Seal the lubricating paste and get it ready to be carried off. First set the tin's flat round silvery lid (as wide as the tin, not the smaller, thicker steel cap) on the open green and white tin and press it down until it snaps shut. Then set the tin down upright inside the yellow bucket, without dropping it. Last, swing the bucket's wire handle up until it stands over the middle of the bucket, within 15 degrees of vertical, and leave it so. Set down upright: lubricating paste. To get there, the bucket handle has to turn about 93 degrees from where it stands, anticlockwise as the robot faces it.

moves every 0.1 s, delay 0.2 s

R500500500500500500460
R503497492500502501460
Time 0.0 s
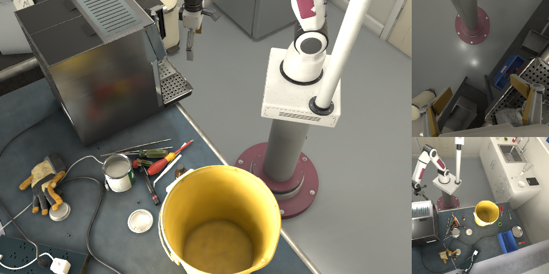C555 R489757536500600500481500402144

R507492480499506501460
R512486465499510502500
R516482453498513503500
R518479445497516503460
R518478441496517503500
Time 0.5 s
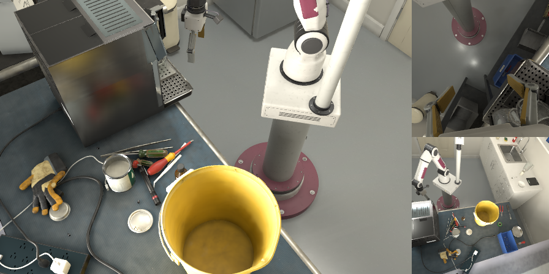C555 R492753527498600500472499404108

R516479439496518502500
R513479438495519502500
R509481437495519502500
R506482436494520501500
R502483434493520500500
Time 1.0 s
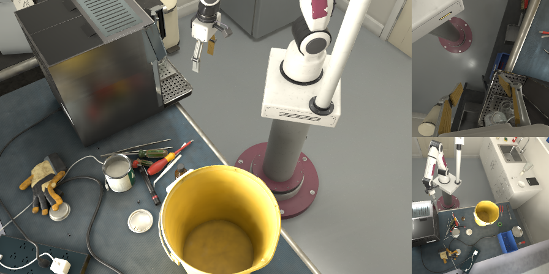C555 R499744499492600496445492417094

R498485434492521500500
R494486434492522500500
R490488434491522499500
R486490434491522498500
R482491435490522498500
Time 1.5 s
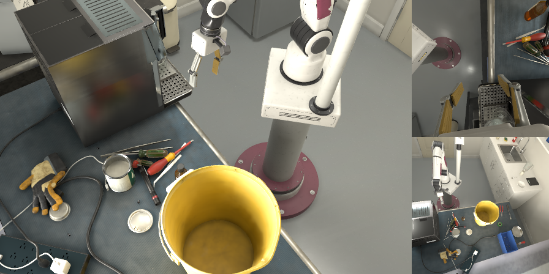C555 R498738474490599490424486436094

R479493436490522498500
R477494436489523497500
R475495436489523497500
R475494436489523497500
R475494437489522498500
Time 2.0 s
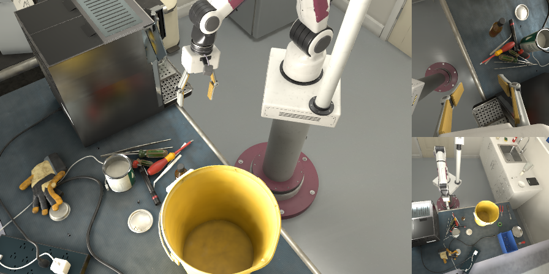C555 R489734444489597479406483470094

R474495437489522498500
R474496437489522498500
R474496437489522498500
R474498437489522498500
R473500437489522498500
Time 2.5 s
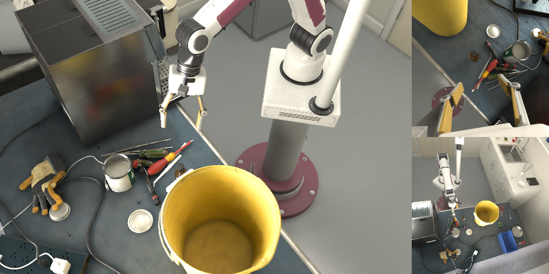C555 R480732420484594471401484501094

R473505438489521497500
R472509439490520497500
R472515441490518497500
R471521443491517497500
R472528447491515497500
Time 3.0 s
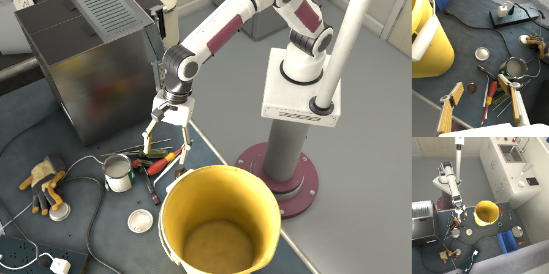C555 R469734394479591464406491533094

R473535452492512498500
R476535462494509498500
R482531472496506499500
R488521483497503499500
R494512491
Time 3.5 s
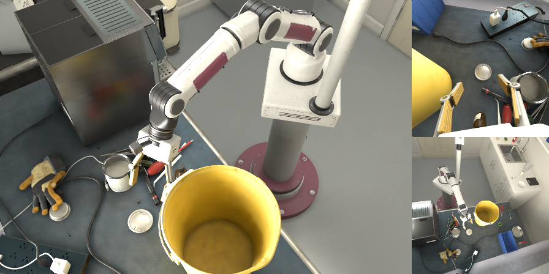C555 R458748374476588459413499549094

hold
hold
hold
hold
R495512497500501500500
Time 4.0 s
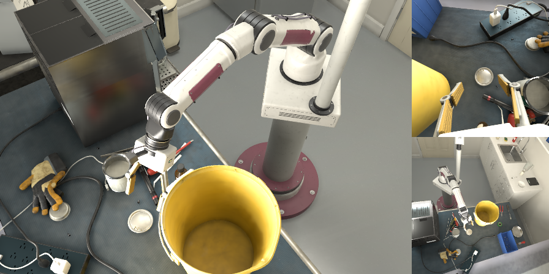C555 R457750373476588458413500549094

R491524493501501500500
R488538489501501499500
R487542487501501499500
R488542488501501499500
R490537490
R493528493
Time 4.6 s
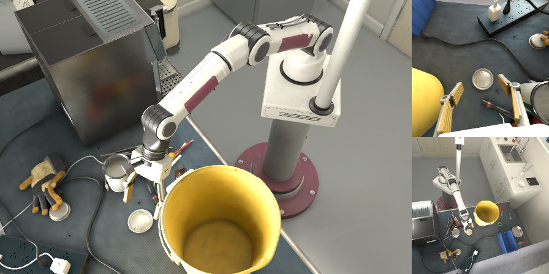C555 R453762369477588459414500551094

R496520495
R498513497
R499509498
hold
hold
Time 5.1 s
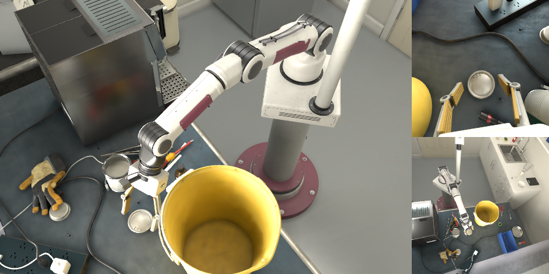C555 R451773366477589460414500551094

hold
R500500500501500500476
hold
hold
hold
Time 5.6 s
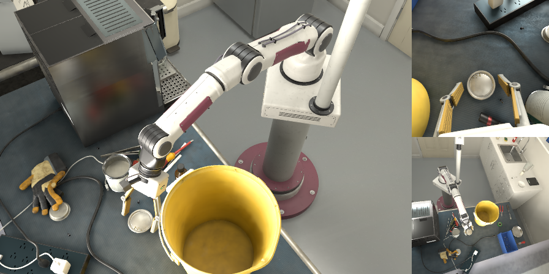C555 R451773366477589460414500551094

hold
hold
R500498501
R501487503
R502472505
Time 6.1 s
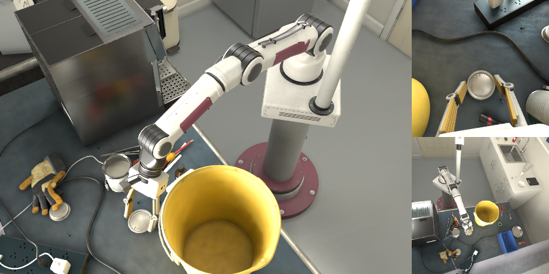C555 R451773366476589461414500551074

R504456508
R505446512
R503442518500501500500
R499444525499502500500
R492454536500504500500
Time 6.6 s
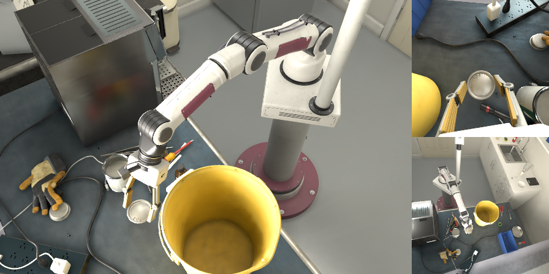C555 R452756370476589460414500551074

R486466546500506500500
R480480553501508499500
R476491556501508499500
R475499557501509499500
R475501554500508500500
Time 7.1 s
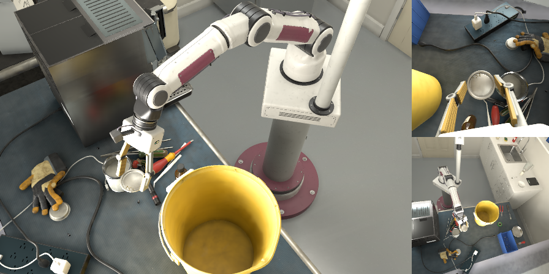C555 R446742389473589462419500558074

R480502545500507500500
R485501534501505500500
R491501520501503500500
hold
hold
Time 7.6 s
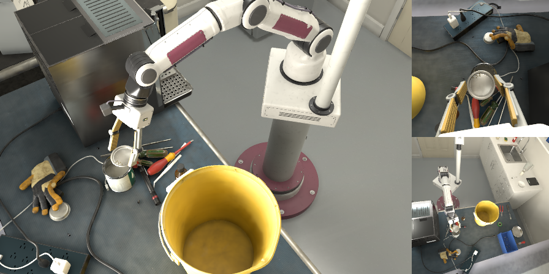C555 R438742407470589465425500566074

hold
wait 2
R500500500
R497503497
R491508491
R487514486
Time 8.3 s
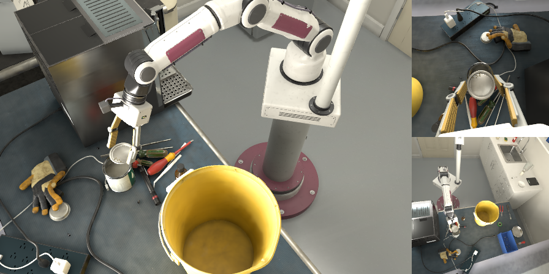C555 R437743407470589466425500566074

R486516484
R489515487
R493512492
R497509497
R499507499
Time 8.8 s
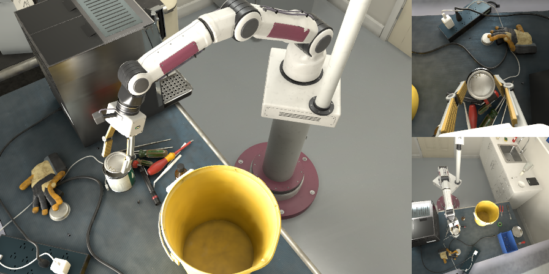C555 R433749402470589466425500566074

R500506500
hold
hold
hold
R500502501500500500510
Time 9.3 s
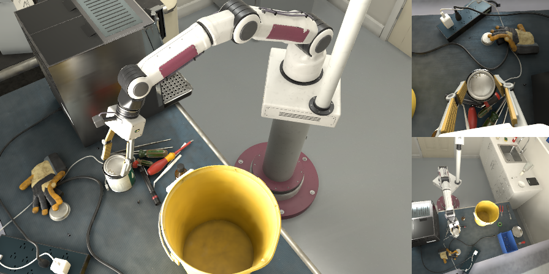C555 R432750402470589465425500566074

hold
hold
hold
hold
hold
R500498499
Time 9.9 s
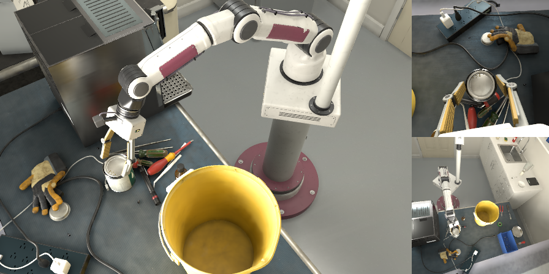C555 R432751402469589465425500566084

R500494498
R499492497
hold
hold
hold
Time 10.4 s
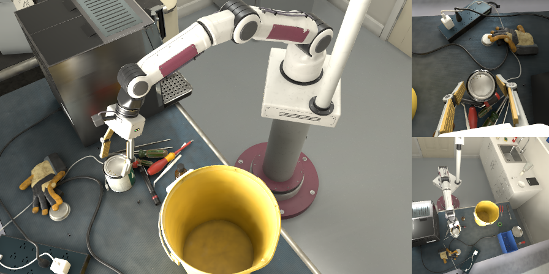C555 R432749401470589465425500566084

hold
R500500500500501500460
R500500500500501500460
R500500500500500500460
R500500500500500500460
R500500501500500500471
hold
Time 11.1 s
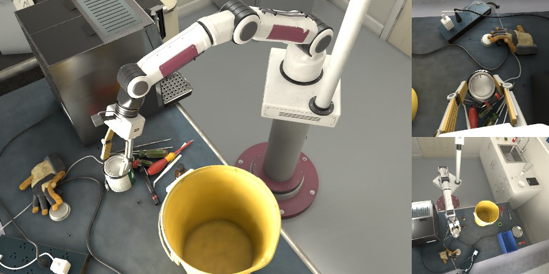C555 R432749401469589465425500566041

hold
hold
hold
R499502499
R499504499
R499507499
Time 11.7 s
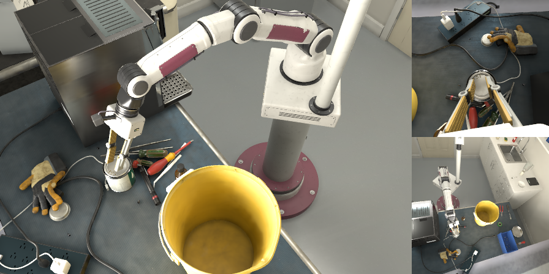C555 R432749401469589466425500566030

R500507499
R500508499
R499510499
R499512499
R499515498
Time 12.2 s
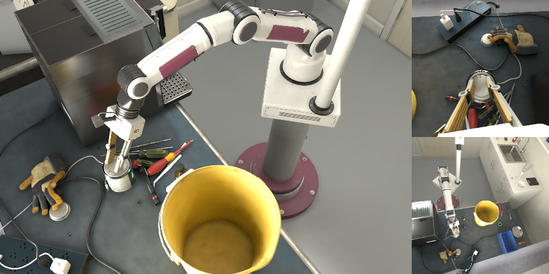C555 R432750401469588465425500566030

R499517498
R499519498
R498522498
R498524497
R497526497
R499501499500500500500
R500501499
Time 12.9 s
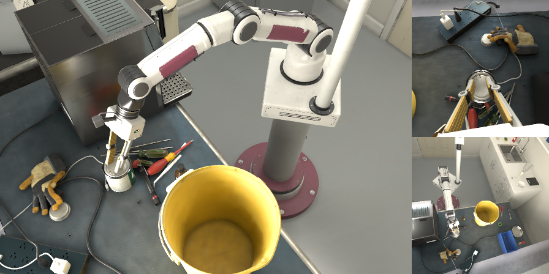C555 R432750401469588465425500566030

hold
hold
R500501500500500500500
hold
hold
R500497500
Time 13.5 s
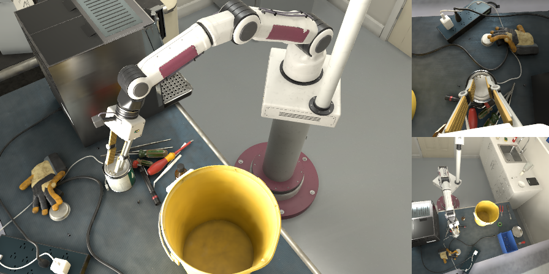C555 R432750401469589465425500566030

R501494501
hold
hold
R500499500
hold
hold
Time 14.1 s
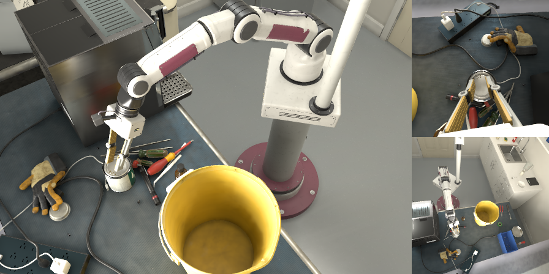C555 R432748401469589465425500566030

R500500500500500500540
R500500500500500500540
R500500500500500500540
R500500500500500500540
R500500500500500500540
R500500500500500500540
R500500500500500500536
hold
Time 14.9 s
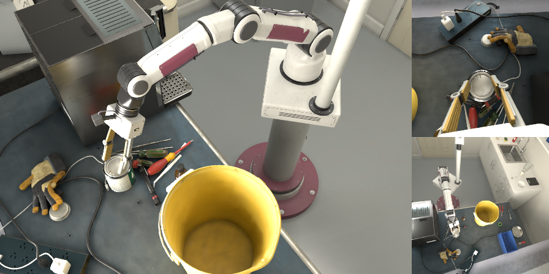C555 R432748401469589465425500566070

hold
hold
hold
R500506500
R499515499501500499500
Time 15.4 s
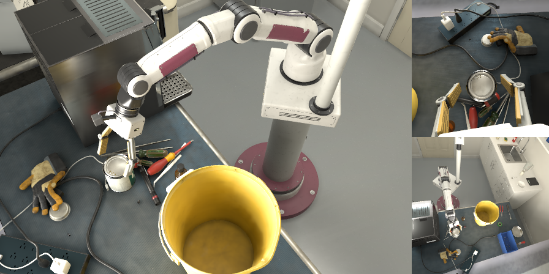C555 R432748401469589465425500566106

R499524499
R499528499
R499525499501500500500
R499521499
R500513499
